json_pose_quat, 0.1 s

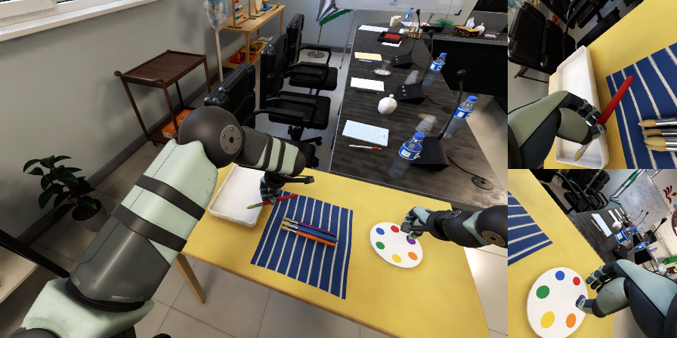R 582 -257 103, 0 0 -100, 100 1 0, 28, tips 12 19 105, 18 59 105, 3 60 105, -11 60 102. L 566 140 71, -28 -8 -96, -78 -57 28, 9, tips 13 -27 104, 18 -50 105, 3 -49 106, -11 -46 102. Base. Camera 131 29 664, 65 26 -71, 37 -93 0
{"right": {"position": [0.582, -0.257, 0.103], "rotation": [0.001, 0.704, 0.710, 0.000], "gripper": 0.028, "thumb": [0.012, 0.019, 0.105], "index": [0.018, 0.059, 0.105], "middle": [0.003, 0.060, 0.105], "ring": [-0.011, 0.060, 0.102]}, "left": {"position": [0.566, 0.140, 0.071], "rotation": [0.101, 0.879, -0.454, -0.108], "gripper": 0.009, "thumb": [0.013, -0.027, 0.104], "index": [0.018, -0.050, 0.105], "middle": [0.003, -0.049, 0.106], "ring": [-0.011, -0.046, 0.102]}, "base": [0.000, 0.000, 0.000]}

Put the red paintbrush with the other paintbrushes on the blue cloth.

{"right": {"thumb": [0.013, 0.019, 0.105]}, "left": {"position": [0.556, 0.073, 0.071], "rotation": [0.128, 0.800, -0.572, -0.131], "gripper": 0.000, "thumb": [0.013, -0.041, 0.099], "index": [0.017, -0.041, 0.103], "middle": [0.003, -0.045, 0.104], "ring": [-0.011, -0.044, 0.102]}}
